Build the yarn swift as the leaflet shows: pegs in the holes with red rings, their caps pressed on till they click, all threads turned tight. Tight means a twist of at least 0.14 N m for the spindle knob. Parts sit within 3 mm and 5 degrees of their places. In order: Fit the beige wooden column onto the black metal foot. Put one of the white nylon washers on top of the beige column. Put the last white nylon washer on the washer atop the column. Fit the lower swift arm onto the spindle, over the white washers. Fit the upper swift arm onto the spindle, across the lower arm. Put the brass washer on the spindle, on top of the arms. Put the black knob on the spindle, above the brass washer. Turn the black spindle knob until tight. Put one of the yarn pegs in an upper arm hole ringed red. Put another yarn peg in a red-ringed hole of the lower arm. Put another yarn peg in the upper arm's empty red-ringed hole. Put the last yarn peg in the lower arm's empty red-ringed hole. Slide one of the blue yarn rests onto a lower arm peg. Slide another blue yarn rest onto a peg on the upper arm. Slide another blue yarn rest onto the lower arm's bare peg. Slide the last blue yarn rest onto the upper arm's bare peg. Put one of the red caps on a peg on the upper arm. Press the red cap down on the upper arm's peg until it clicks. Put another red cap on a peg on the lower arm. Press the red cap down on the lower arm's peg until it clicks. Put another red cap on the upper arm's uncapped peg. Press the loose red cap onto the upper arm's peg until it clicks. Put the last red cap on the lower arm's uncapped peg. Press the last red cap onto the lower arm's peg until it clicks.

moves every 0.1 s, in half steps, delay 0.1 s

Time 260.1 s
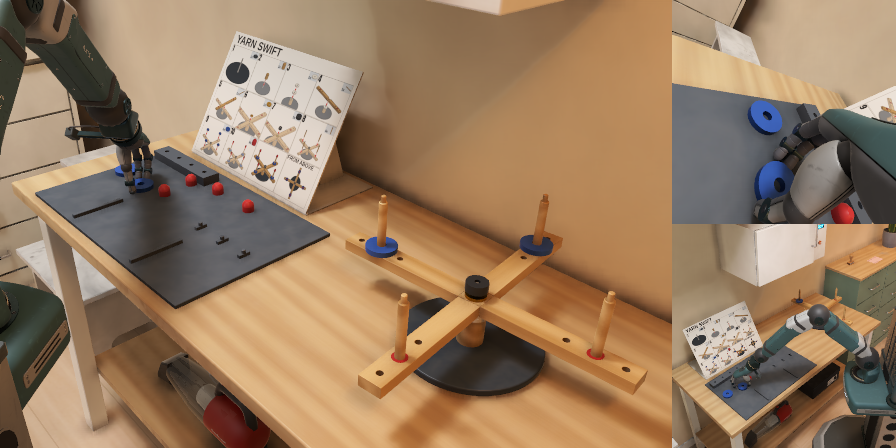C530 R397659572500600500511500599045t515514625i524575625m506574625e390546479

R500490500t500508499m500496499
R502470498m500495499
R515454481500504500500i500499500m500494499
R534450458500508500500
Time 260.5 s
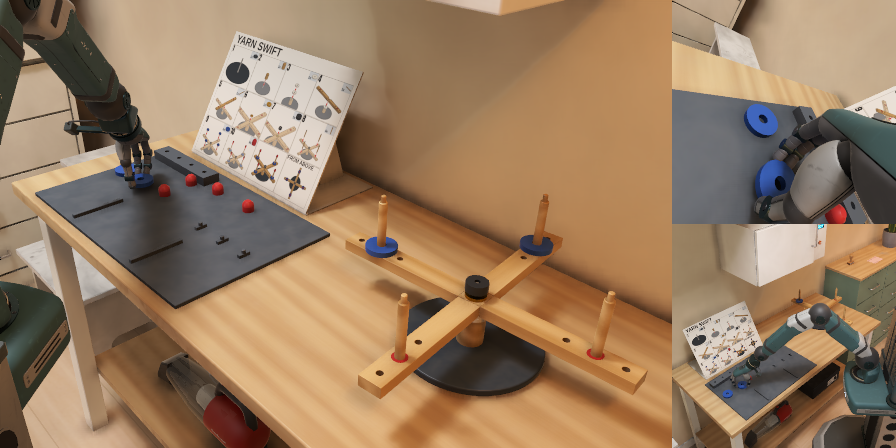C530 R398654572500600500511500599042t515516624i523572625m506575626e390545477

R549454439500510500500
R560464425500514500500
R564470419500516500500
R566472416498516500500
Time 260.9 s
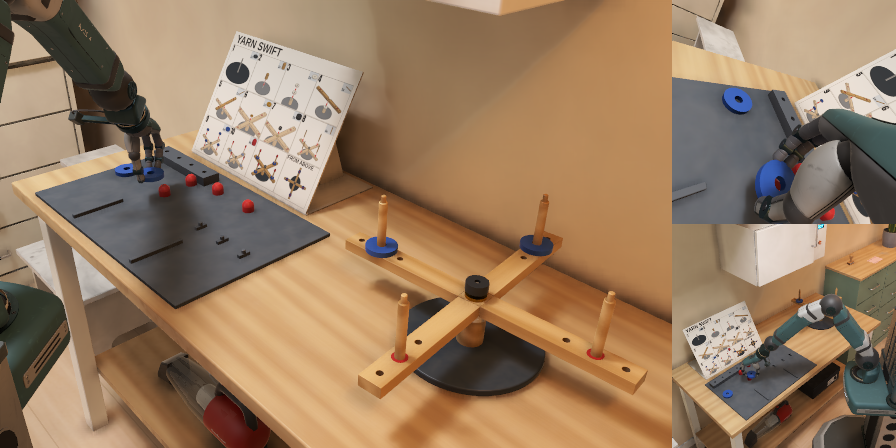C530 R408646557500600501520499598042t515516624i523572625m506575626e393535466

R568474414498518500500
R570476414498520500500
R572476414498520500500
R572474414498520498500
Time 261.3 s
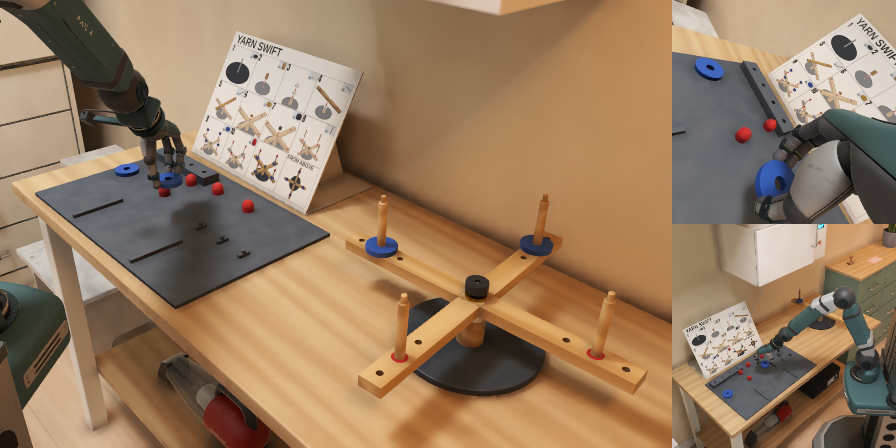C530 R422640539500600501534499594042t515516624i523572625m506575626e395528452

R572474414498522498500
R572476414498524500500
R571476412498524500500
R573474412498524498500
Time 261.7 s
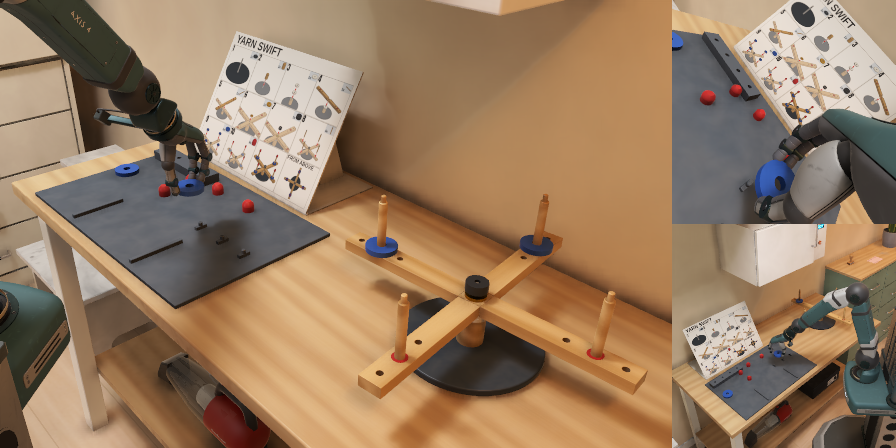C530 R436635521499600501549500587042t515516624i523572625m506575626e394523438

R573474412498526498500
R573476412498528500500
R573474410498528500500
R573474410498528498500
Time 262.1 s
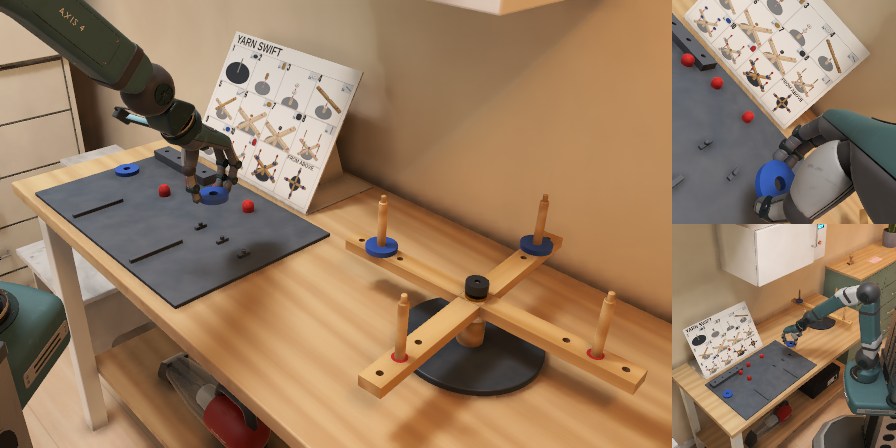C530 R449630506500600501563500578042t515516624i523572625m506575626e392521427

R573474410500528498500
R573476410498530498500
R573476408498530500500
R573474408498530500500
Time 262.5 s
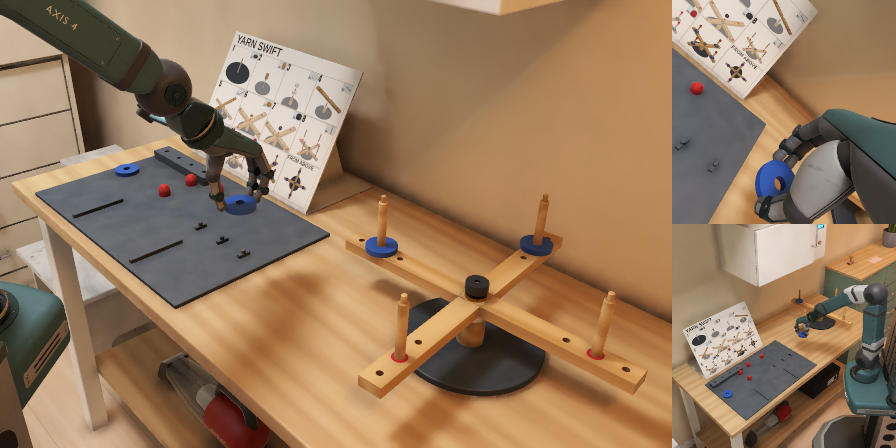C530 R464624485500600501579500561042t515516624i523572625m506575626e388520421

R573474408498528498500
R573474408498528498500
R573474406498528500500
R571474406498528500500
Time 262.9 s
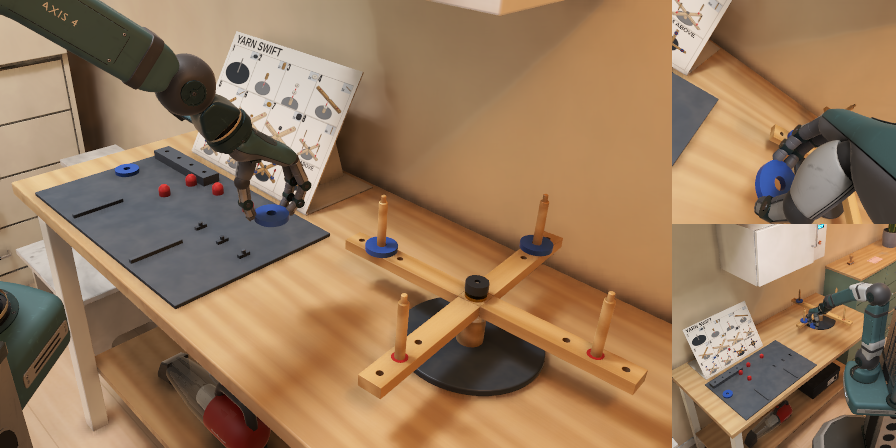C530 R479618467500600501591500542042t515516624i523572625m506575626e386520419

R571474406498528498500
R571474406498526498500
R571474406498526498500
R571474406498524498500
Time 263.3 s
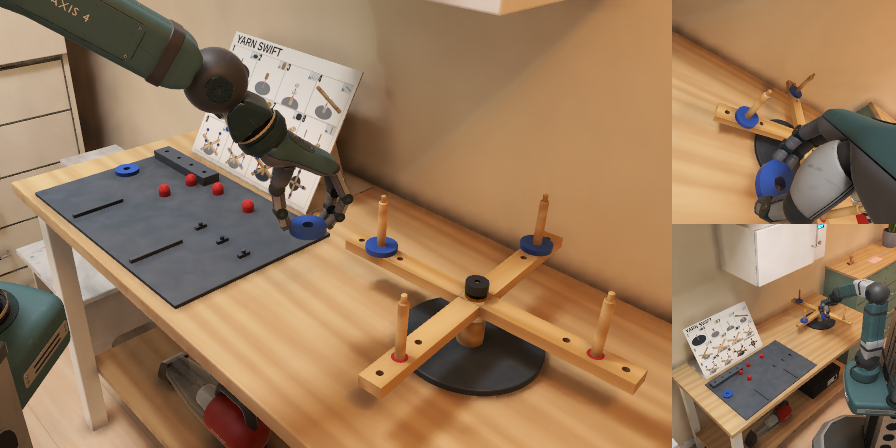C530 R493613449500600500597500524042t515516624i523572625m506575626e389520419

R569474406498524498500
R569476406498522500500
R567476408498520500500
R565476412498520498500
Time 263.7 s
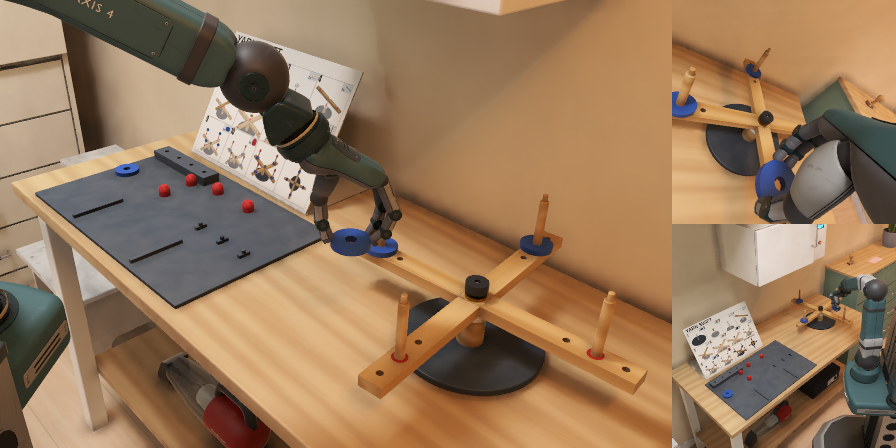C530 R508607430499600500600501507042t515516624i523572625m506575626e397521418

R558484419500516498500
R548496431500514498500
R534502452500508500500
R517502475498504500500
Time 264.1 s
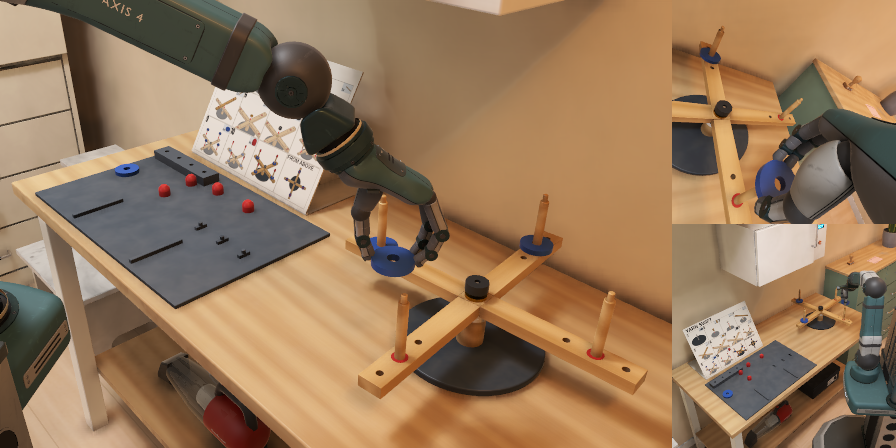C530 R519605416500600500600500495042t515516624i523572625m506575626e406523416

hold
hold
hold
R504512502500500498500
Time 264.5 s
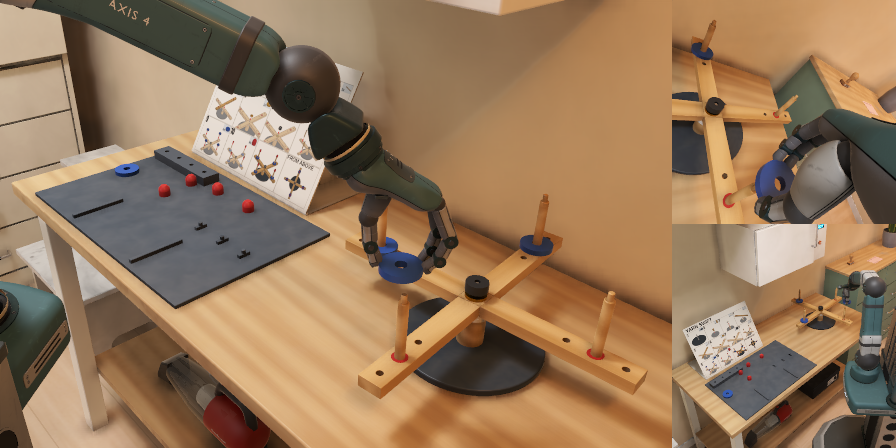C530 R520605414500600500600500495042t515516624i523572625m506575626e408523416

R508524504
R508528504
R506524504500498500500
R502522502
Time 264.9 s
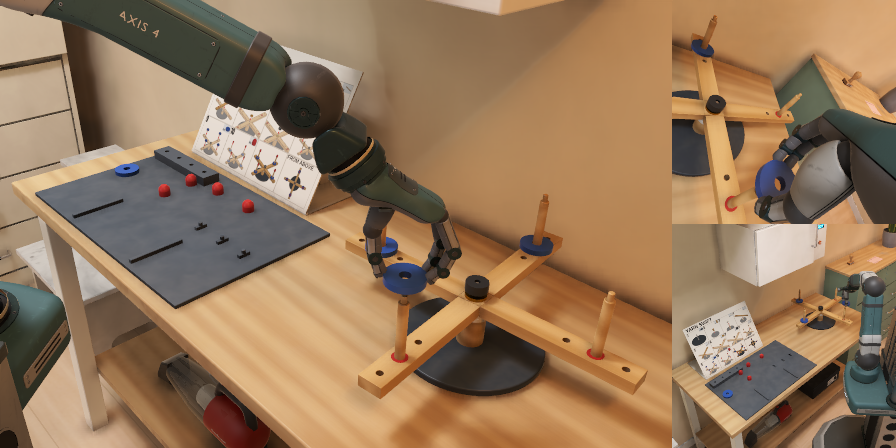C530 R522610414500600500600500495042t515516624i523572625m506575626e410524416

R502520500
R500516500
R500514500
R500514500
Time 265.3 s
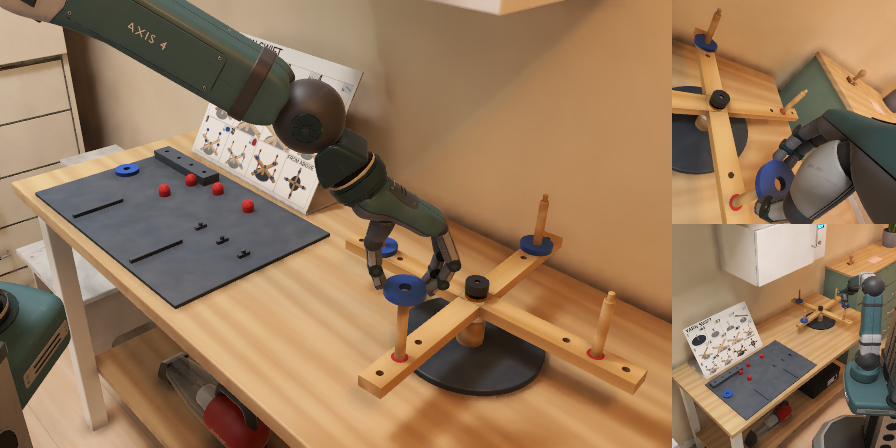C530 R522614414500600500600500495042t515516624i523572625m506575626e412525416

R500516500
R500516500t498506500
R500514500
R500514500
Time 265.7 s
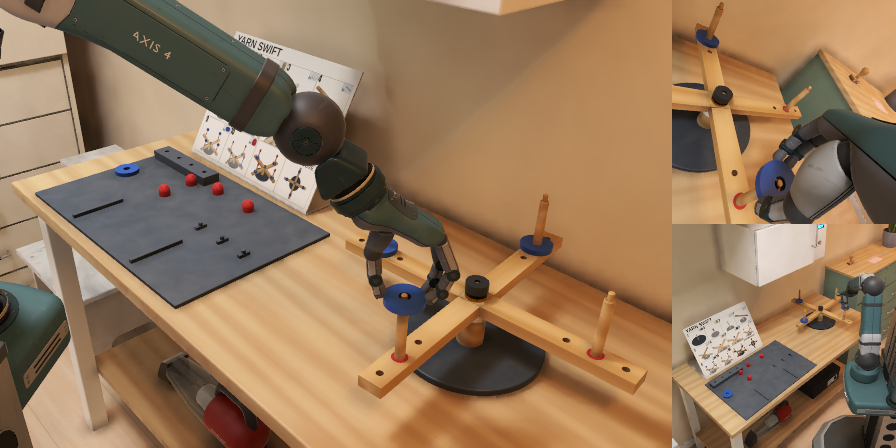C530 R522617414500600500600500495042t515516625i523572625m506575626e414525416

R500514500
Rt501507499m500495499
R500502500
hold
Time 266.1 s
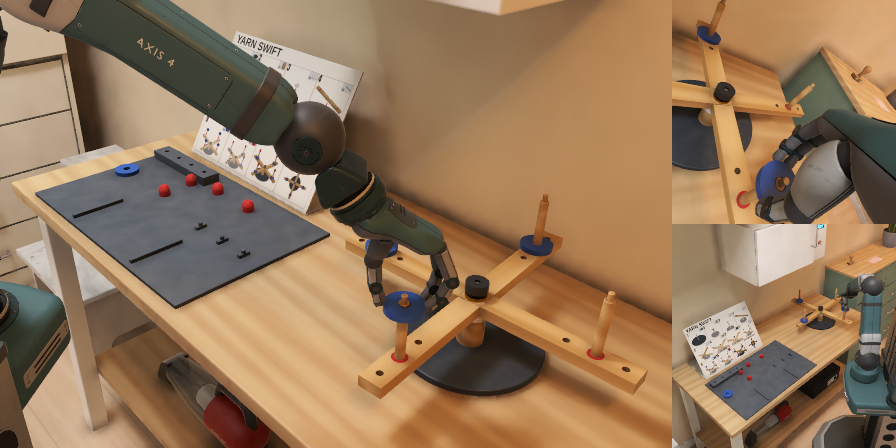C530 R522619414500600500600500495042t514516625i523571625m506575626e415526416

hold
R500518500
R500536500
R500550500500500500500
